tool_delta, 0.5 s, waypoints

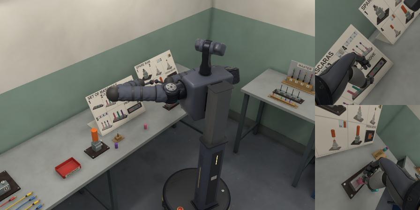R 102 1396 2037, 0 100 2, 31 -2 95, 5, tips 23 41 121, 24 62 126, 6 61 125, -10 40 60, -21 39 55. L -151 1325 1890, 1 100 0, 45 0 -89, 31, tips 15 -24 125, 24 -70 125, 7 -70 125, -10 -41 66, -22 -39 60. Base. Camera 1494, 0 59 81, 100 0 0

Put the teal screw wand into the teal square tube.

R497498501501499499525t492483503i499507500m500509501r500500506l500499504 L500501499500500500500t499500500i500500500m500500500r500500499l500500500 B500500500
